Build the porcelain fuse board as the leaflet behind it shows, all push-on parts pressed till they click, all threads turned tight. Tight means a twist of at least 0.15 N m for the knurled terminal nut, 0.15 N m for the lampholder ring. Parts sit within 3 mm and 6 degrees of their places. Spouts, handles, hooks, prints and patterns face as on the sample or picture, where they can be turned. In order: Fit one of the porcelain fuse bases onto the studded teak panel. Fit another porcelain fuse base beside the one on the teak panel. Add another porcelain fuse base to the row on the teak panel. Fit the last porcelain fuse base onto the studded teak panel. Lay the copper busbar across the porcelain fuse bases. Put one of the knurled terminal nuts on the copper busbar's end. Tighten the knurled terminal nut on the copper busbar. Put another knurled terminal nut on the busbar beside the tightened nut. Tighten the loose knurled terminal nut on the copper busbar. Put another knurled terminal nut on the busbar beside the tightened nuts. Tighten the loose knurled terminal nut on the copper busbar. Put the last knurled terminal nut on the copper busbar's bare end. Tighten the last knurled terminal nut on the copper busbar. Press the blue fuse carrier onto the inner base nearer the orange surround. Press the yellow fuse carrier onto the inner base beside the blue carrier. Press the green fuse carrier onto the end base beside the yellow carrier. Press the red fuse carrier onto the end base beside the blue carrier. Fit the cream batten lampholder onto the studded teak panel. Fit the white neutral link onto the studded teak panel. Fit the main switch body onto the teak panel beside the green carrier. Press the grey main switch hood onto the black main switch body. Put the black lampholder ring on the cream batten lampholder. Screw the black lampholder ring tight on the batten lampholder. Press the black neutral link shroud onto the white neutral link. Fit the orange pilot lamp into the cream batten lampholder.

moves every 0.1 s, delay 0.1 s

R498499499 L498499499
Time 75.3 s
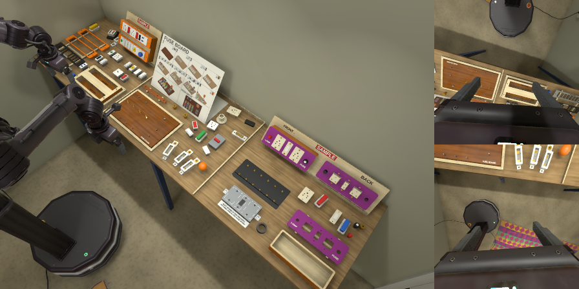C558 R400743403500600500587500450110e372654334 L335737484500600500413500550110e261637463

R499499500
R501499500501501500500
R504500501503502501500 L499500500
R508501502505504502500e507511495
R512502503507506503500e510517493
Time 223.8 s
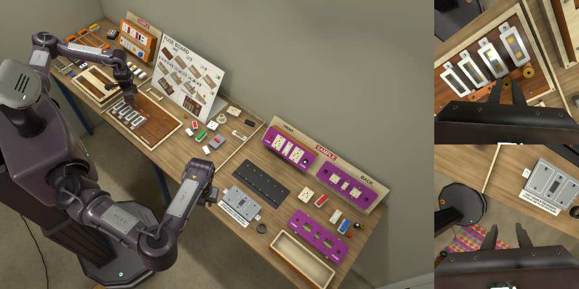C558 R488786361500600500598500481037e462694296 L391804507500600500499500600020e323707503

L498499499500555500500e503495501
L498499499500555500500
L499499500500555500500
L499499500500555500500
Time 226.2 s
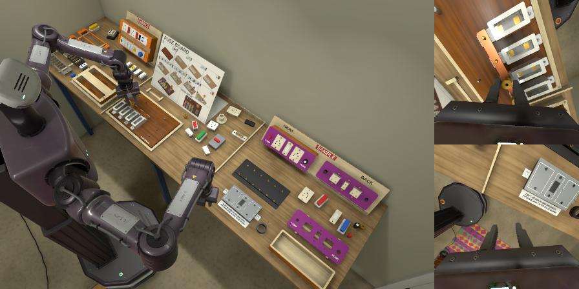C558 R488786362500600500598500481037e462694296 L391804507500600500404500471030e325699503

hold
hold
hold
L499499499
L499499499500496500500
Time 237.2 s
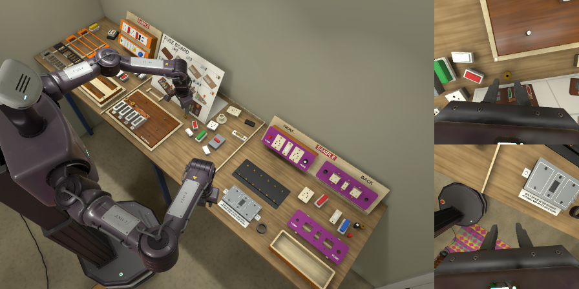C558 R488786361500600500598500481037e462694296 L460802493501600499446501584031e390708480

hold
hold
hold
L497500501
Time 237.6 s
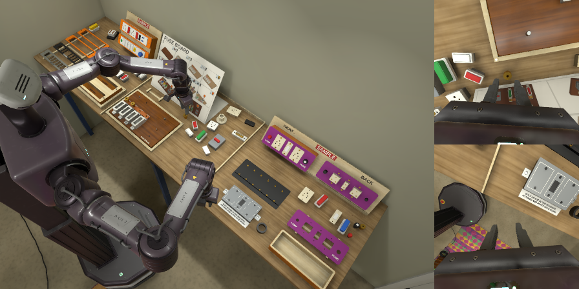C558 R488786361500600500598500481037e462694296 L460802493501600499446501584031e390708480

hold
L497499500
hold
hold
L497510499501500500500
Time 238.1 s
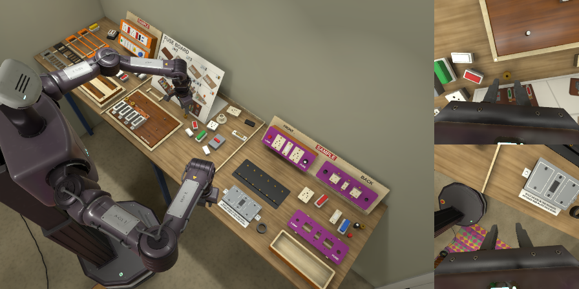C558 R488786361500600500598500481037e462694296 L460802494501600499446501584031e390708480

L497521499
L497525499
L498520500500500500500
L497511500
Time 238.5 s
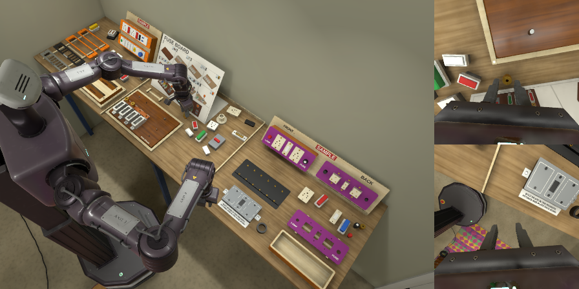C558 R488786361500600500598500481037e462694296 L460810493500600500446500584031e392714477

hold
L497499500
L497499500500500500469
hold
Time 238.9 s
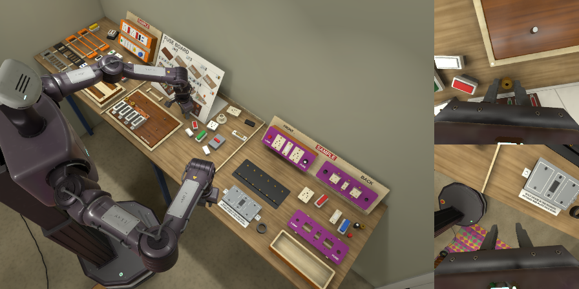C558 R488786361500600500598500481037e462694296 L460812493500600500446500584031e392715477

hold
hold
hold
hold
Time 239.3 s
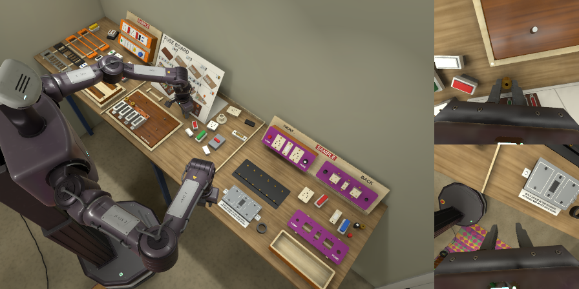C558 R488786361500600500598500481037e462694296 L460812493500600500446500584020e393715477

hold
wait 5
L497488500
L497476500
L497470500
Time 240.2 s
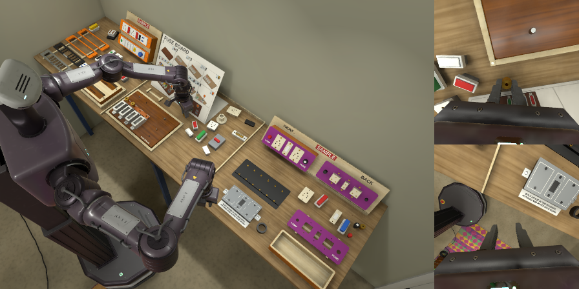C558 R488786361500600500598500481037e462694296 L460807494500600500446500584019e391712479

L495469499e496480506
L483467500500498500500e484474518
L468467502500495500500e470471529
L451480504499493500500e456478534
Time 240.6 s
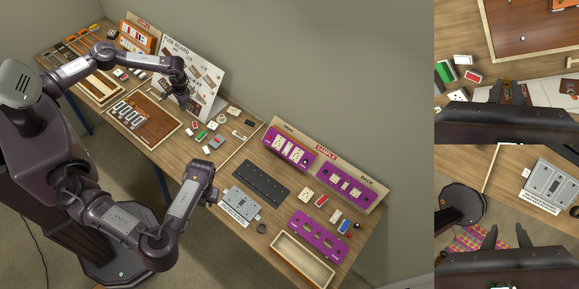C558 R488787361500600501598501481037e462694296 L455795494500600501444500583019e387704484

L439493505499491500500e447489533
L434500505499491500500e443497528
L435500505500491501500e445499521
L436500504500491501500e445501515
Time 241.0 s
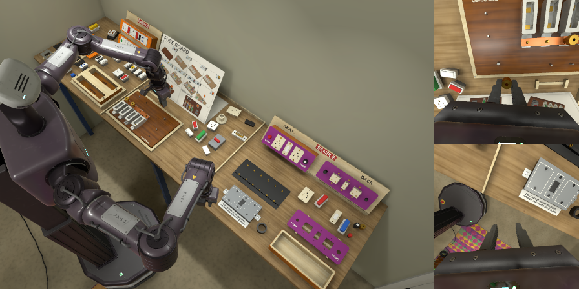C558 R488786362500600500598500481037e462694296 L426792496500600500432500574019e357697501

L439500504500491500500e444501510
L444506503500492500500
L453512503500493501500
L471518502499496501500
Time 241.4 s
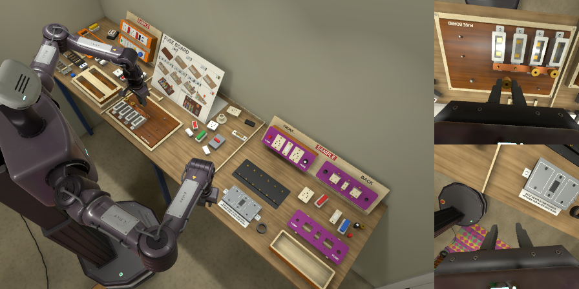C558 R488786361500600500598500481037e462694296 L402795498500600500424500565019e334699504

L488521501499498500500
L497514500
hold
hold
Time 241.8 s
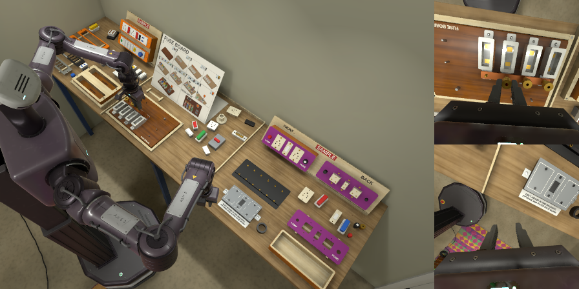C558 R488786362500600500598500481037e462694296 L400801498500600499423500563019e332701504

hold
hold
hold
L501500500
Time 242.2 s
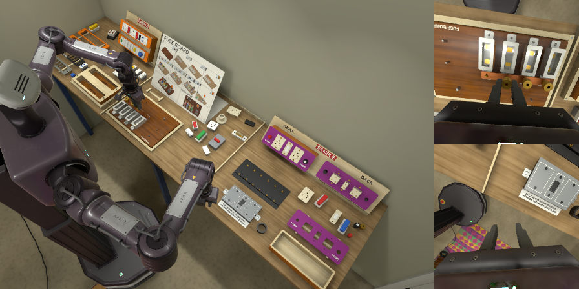C558 R488786361500600500598500481037e462694296 L399801498500600500423500563019e332701504

hold
hold
hold
L499500500
L500502500501500500500
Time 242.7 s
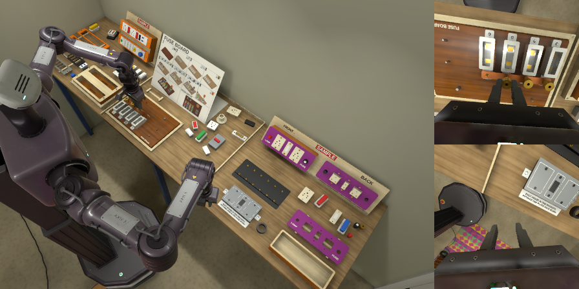C558 R488786361500600500598500481037e462694296 L400801498500600500423500563019e332701504

L500504500
L499506500
L499504500
hold
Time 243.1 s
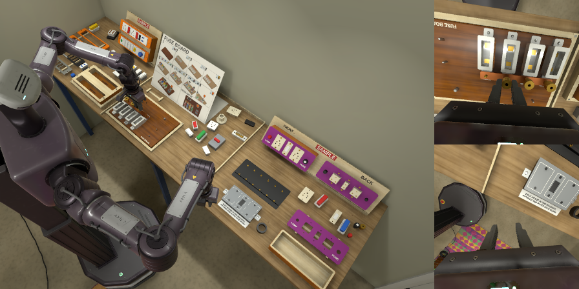C558 R488786361500600500598500481037e462694296 L400803499500600500423500563019e333702504

hold
L499502499500508500500
L499503499500518500500
L499502499500533500500e505496500
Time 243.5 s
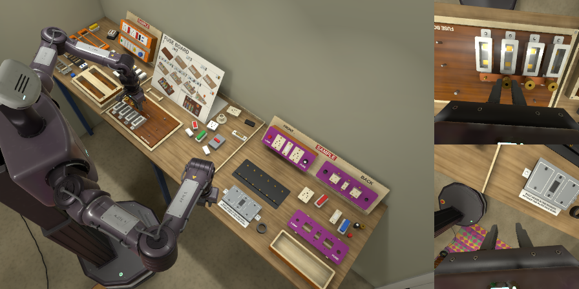C558 R488786361500600500598500481037e462694296 L400804499500600500432500573019e334702504

L499501499500547500500
L499501500500553500500
L499501500500554500500e506493500
L499501500500555500500
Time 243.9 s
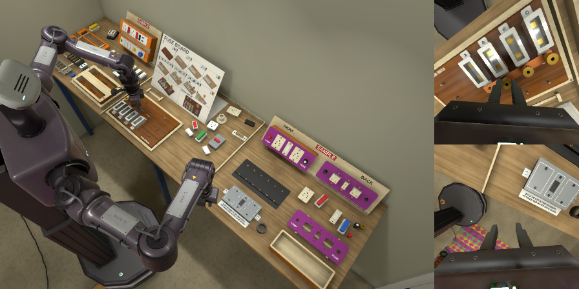C558 R488786361500600500598500481037e462694296 L400804498500600500499500600019e335700504

L499501500500555500500
L499501500500554500500
L499501501500554500500e504500500
L499501501500555500500
